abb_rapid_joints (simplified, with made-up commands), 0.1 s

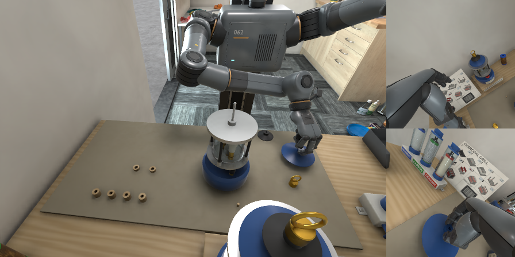R joints 79 23 -89 110 35 -80 98, 474 156 70, 4 1 -100, 97 24 4, 14, tips 16 29 124, 25 59 125, 6 59 125, -13 42 57. L joints 108 56 -57 66 -100 97 -148, 611 120 500, -1 0 -100, -100 0 1, 96, tips 17 13 122, 29 -106 123, 6 -107 125, -18 -107 121. Torso joints 652. Base. Camera 952 -176 562, -75 -7 -66, -8 100 -2
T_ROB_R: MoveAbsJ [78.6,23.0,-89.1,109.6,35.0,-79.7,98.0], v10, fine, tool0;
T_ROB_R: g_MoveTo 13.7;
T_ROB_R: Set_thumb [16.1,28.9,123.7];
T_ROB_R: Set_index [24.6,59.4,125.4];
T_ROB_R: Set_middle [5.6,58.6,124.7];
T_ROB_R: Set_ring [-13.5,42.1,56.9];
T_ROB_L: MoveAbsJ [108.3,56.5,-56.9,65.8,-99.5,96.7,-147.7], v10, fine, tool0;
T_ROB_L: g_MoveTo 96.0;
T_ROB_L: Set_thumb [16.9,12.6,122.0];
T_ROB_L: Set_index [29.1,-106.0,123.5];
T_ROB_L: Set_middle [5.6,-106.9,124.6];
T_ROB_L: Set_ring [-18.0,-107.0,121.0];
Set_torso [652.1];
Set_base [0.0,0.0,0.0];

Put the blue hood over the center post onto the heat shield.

T_ROB_R: MoveAbsJ [81.7,24.9,-83.6,112.9,40.5,-83.6,95.5], v300, fine, tool0;
T_ROB_R: g_MoveTo 0.5;
T_ROB_R: Set_thumb [19.8,54.4,114.8];
T_ROB_R: Set_index [23.6,45.1,120.2];
T_ROB_R: Set_middle [5.6,47.7,119.6];
T_ROB_R: Set_ring [-13.4,42.2,56.9];
T_ROB_L: MoveAbsJ [108.5,56.4,-56.9,65.6,-99.5,96.8,-147.8], v10, fine, tool0;
Set_torso [651.0];
